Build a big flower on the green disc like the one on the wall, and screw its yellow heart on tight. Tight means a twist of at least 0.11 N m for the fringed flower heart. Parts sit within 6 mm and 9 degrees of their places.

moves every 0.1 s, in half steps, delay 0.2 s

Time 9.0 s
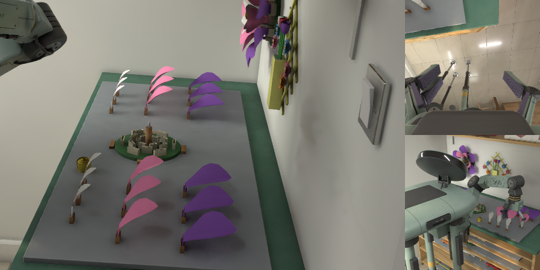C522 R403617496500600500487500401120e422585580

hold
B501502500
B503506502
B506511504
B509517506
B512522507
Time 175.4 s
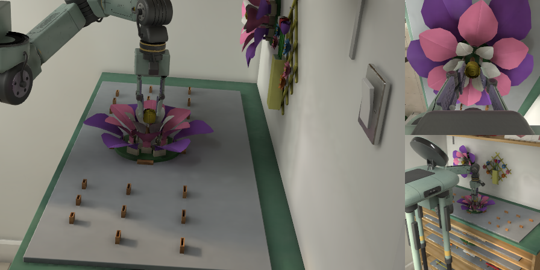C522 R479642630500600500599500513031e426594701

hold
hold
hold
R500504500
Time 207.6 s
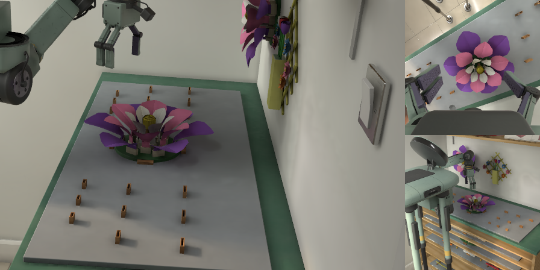C522 R460612629500600500545499589120e419588701

hold
hold
hold
hold
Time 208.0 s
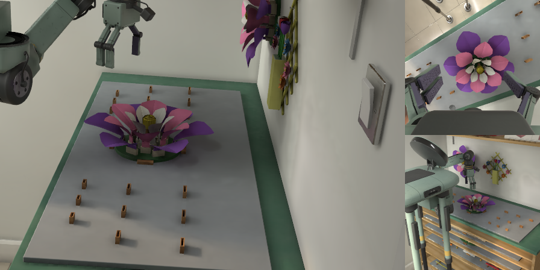C522 R460612629500600500545499589120e419588701

done
